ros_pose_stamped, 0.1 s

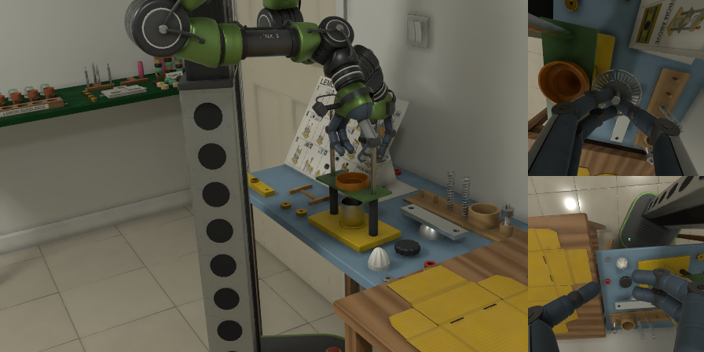R 180 -256 281, 0 0 -100, -51 86 0, 36, tips 0 -27 130, 12 26 130, -12 26 130. L 270 33 187, -1 -1 -100, 78 63 -1, 1, tips 0 10 145, 12 -12 147, -12 -5 145. Base. Camera 59 -1466 732, -5 93 -37, 100 2 -7
right_pose: {position: {x: 0.1803, y: -0.2564, z: 0.2813}, orientation: {x: 0.262, y: -0.965, z: -0.001, w: 0.000}}
right_gripper: {position: 0.0361}
right_thumb: {thumb_x: 0.0000, thumb_y: -0.0271, thumb_z: 0.1295}
right_index: {index_x: 0.0115, index_y: 0.0260, index_z: 0.1303}
right_middle: {middle_x: -0.0115, middle_y: 0.0261, middle_z: 0.1305}
left_pose: {position: {x: 0.2703, y: 0.0325, z: 0.1868}, orientation: {x: -0.432, y: -0.902, z: 0.005, w: 0.002}}
left_gripper: {position: 0.0009}
left_thumb: {thumb_x: 0.0000, thumb_y: 0.0096, thumb_z: 0.1453}
left_index: {index_x: 0.0115, index_y: -0.0122, index_z: 0.1471}
left_middle: {middle_x: -0.0115, middle_y: -0.0045, middle_z: 0.1448}
base: {forward: 0.0000, left: 0.0000, turn_left: 0.000}

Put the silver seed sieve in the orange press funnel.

right_gripper: {position: 0.0356}
right_thumb: {thumb_x: 0.0000, thumb_y: -0.0267, thumb_z: 0.1288}
right_index: {index_x: 0.0115, index_y: 0.0261, index_z: 0.1302}
right_middle: {middle_x: -0.0115, middle_y: 0.0254, middle_z: 0.1298}
left_pose: {position: {x: 0.2516, y: 0.0147, z: 0.1947}, orientation: {x: -0.532, y: -0.847, z: 0.005, w: 0.003}}
left_gripper: {position: 0.0000}
left_thumb: {thumb_x: 0.0000, thumb_y: 0.0063, thumb_z: 0.1440}
left_index: {index_x: 0.0115, index_y: -0.0054, index_z: 0.1447}
base: {forward: 0.0000, left: -0.0001, turn_left: 0.000}
